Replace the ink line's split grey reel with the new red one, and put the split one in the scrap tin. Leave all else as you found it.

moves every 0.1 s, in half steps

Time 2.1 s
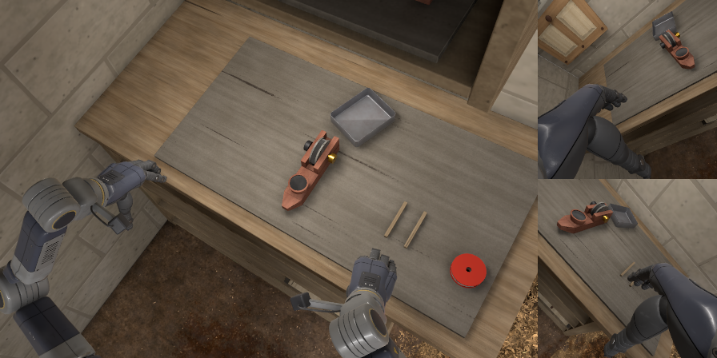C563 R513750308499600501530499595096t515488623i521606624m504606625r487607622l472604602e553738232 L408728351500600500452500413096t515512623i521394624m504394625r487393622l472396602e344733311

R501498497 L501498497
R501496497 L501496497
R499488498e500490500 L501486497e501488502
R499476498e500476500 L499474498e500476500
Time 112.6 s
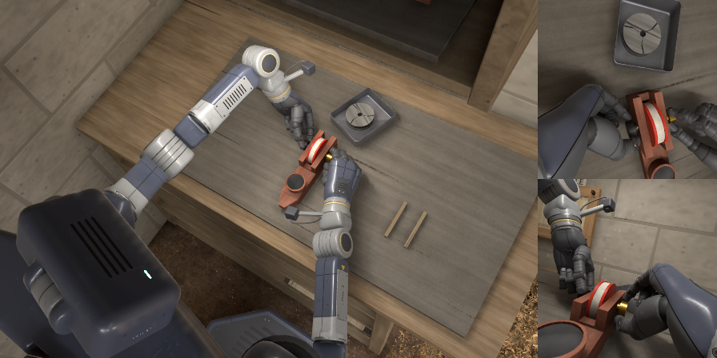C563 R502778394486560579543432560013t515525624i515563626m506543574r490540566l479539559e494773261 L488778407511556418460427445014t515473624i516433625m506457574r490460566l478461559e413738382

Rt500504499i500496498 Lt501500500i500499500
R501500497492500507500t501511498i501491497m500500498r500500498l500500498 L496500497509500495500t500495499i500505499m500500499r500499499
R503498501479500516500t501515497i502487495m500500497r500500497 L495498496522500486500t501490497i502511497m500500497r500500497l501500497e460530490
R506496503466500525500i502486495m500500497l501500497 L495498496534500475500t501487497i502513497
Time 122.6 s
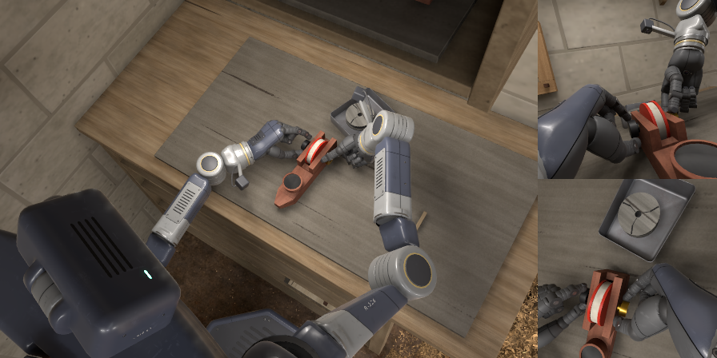C563 R502778395418555488541574553016t516524625i515565625m507544564r491540558l478540552e530731307 L486778406580559509456569442018t515477624i515432626m507455563r490459557l478459552e391774324

R499500498t499498500i499509500r499501504l500500503 Lt500504500m500502507r500501503l500500503
Ri500505500m500500506r499500504l500499503 Lt500501500i500496499m499502507l500501503
Rm499500506r500499503l500499505 Lm499500506r500500505
Rm499500506r500499503 Lm499500505r500500505l501502504
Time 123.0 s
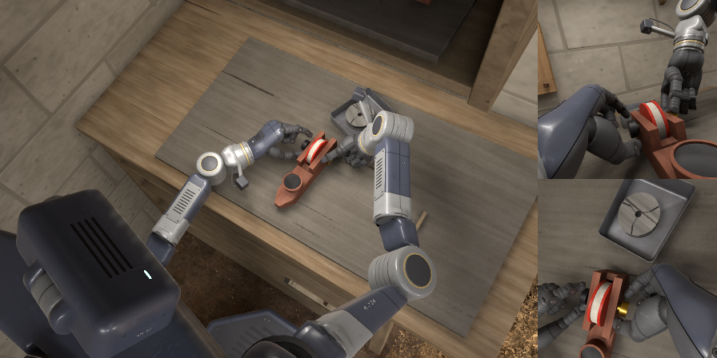C563 R502778395418555488542574554022t515521625i515572625m507543570r490540562l478539556e530731307 L486778406580559509456569442023t515480624i515426625m506457570r490460561l478460555e391774324

R501498497506500494500l501500504 L499498498494502506500
R500496496520500482500r500500502 L502496499479502516500i500501500m500500502r500500502l501501503
R498494492533502473500i500499500r500500502 L503494501467502527500r500500502
R496494489543502467500e531530433 L502494504459502534500l500500502
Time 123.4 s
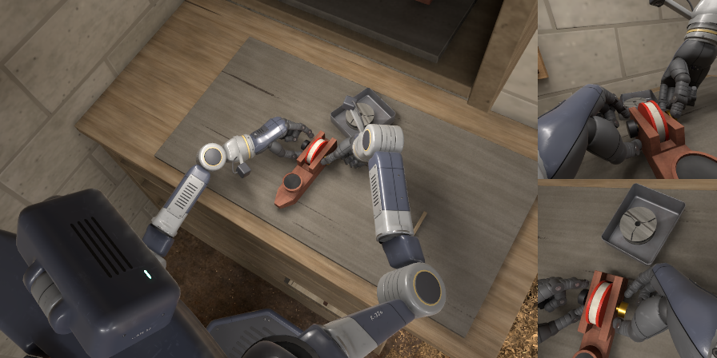C563 R503778395425566497550560563021t515522625i515573625m506543574r490540565l479539560e534734300 L486778406573569499447554435023t515480624i515426625m506457574r490460565l479461558e390774330

R496494489548500462500r500501501 L502494508452500538500
R494494489552500458500 L505496509446498543500
R492496489557500455500 L506498511442500548500
R492496489557500455500e489554431 L506498511442500548500
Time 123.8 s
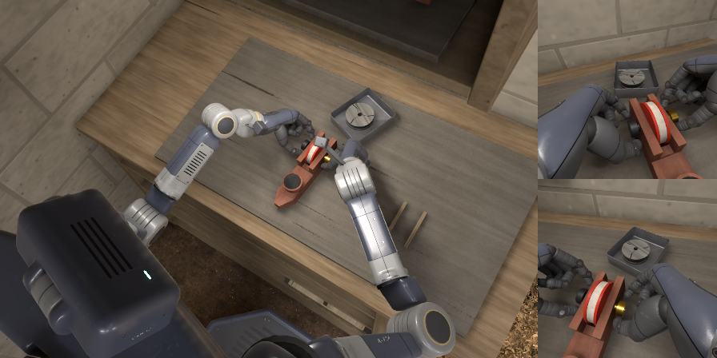C563 R503778394449582527562513577021t515522625i515572625m506543574r490540566l479539560e537743284 L487778407548582468437506423023t515480624i515427625m506457574r490460566l478461560e391766354

R492496489554500457500e472560436 L506498506446500543500
R492498490550500459500t500506500i500496500e445576437 L506500503450500541500t500495500i500504500
R492500490548502462500e422582438 L505500504455500538500
R493502492546502463500i500496500 L504500503457500535500i500504500
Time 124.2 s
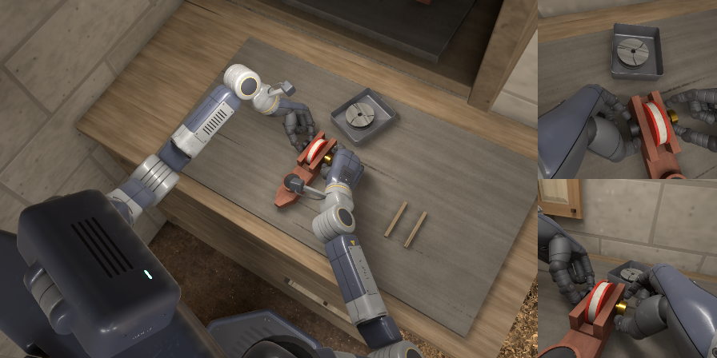C563 R502777393476575562558459571015t515526625i516569625m506543574r490540566l479539560e526759270 L487778407520572434444452432017t515476624i515430625m506457574r490460566l479461560e401751374

R495504496541500466500t500505500i500496500 L504502503461500533500t500496500i500504500
R498504496533500473500t499500500i500496500 L503502501469500526500t500496500i500504500
R499502498528502476500i500495500 L503504501473500522500t500496500i500504500
R499506494518502483500t500499499i500495500 L500502500483500514500t500501500i499500500
